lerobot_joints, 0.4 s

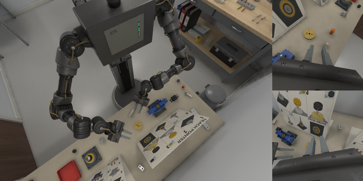R joints 26 43 -19 115 -71 -28 -106, 538 -251 1048, 53 47 -71, 66 -75 0, 17. L joints 46 12 -93 102 -20 -51 -109, 405 -115 917, 37 -58 -73, -84 -54 0, 27. Torso joints 901. Base. Camera 617 -207 1837, -36 17 -92, 52 86 -4
{"right_j1.pos": 26.0, "right_j2.pos": 43.3, "right_j3.pos": -19.2, "right_j4.pos": 114.5, "right_j5.pos": -70.7, "right_j6.pos": -28.3, "right_j7.pos": -105.7, "right_grip.pos": 15, "left_j1.pos": 45.7, "left_j2.pos": 11.9, "left_j3.pos": -93.4, "left_j4.pos": 102.1, "left_j5.pos": -20.5, "left_j6.pos": -51.2, "left_j7.pos": -109.0, "left_grip.pos": 25, "t1.pos": 901.2, "forward.pos": 0.0, "left.pos": 0.0, "turn_left.pos": 0.0}

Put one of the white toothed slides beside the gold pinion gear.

{"right_j1.pos": 26.0, "right_j2.pos": 43.3, "right_j3.pos": -19.2, "right_j4.pos": 114.5, "right_j5.pos": -70.7, "right_j6.pos": -28.4, "right_j7.pos": -105.8, "right_grip.pos": 15, "left_j1.pos": 44.6, "left_j2.pos": 5.1, "left_j3.pos": -95.7, "left_j4.pos": 94.8, "left_j5.pos": -18.2, "left_j6.pos": -48.8, "left_j7.pos": -112.1, "left_grip.pos": 25, "t1.pos": 901.3, "forward.pos": -0.1, "left.pos": 0.0, "turn_left.pos": 0.0}
